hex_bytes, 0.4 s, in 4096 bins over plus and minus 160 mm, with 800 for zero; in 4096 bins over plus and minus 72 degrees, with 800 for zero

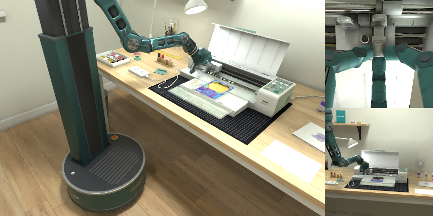R 282 512 1239, 62 52 59, -42 -42 80, 8, tips 0 -17 152, 13 8 152, -4 3 151. Base. Camera 626, 2 56 83, 100 -3 0

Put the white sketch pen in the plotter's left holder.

80F7FD7FD800800800FFF800800800800800800800800800800800800
